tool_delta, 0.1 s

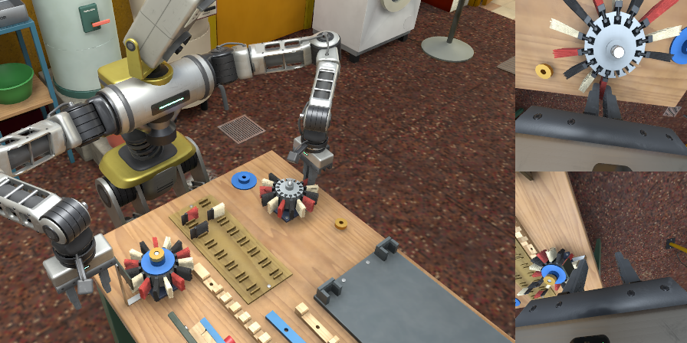R -301 823 554, 0 100 0, -78 0 -62, 50. L 165 931 1004, 0 100 0, -56 0 83, 8. Base. Camera 1010, 2 67 74, 100 -2 0

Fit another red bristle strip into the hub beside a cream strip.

L500500500500500500492
